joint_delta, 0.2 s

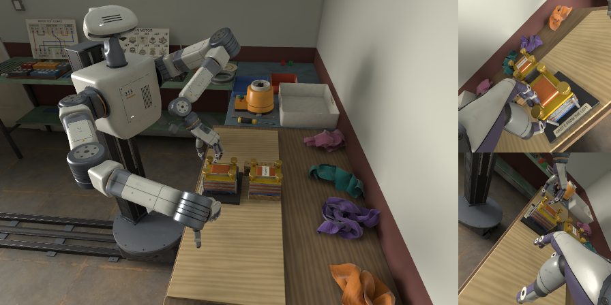R joints 91 34 -91 39 127 -101 -105, 628 -299 143, 0 1 -100, -41 91 0, 96, tips 15 -10 123, 24 103 125, 6 105 125, -10 40 66, -21 39 60. L joints 116 9 -115 118 70 -79 126, 463 -13 134, 2 -2 -100, -97 -24 -2, 34, tips 15 -22 125, 24 -71 125, 6 -72 125, -10 -40 66, -22 -39 59. Torso joints 615. Base. Camera 963 -698 807, -41 68 -61, 86 50 -2

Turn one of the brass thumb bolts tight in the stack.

R500501500501500500500500t500500500i500502500m500500500r500500500l500500500 L470428528397635359694501t500500500i500500500m500500500r500500500l500500500 B500500500
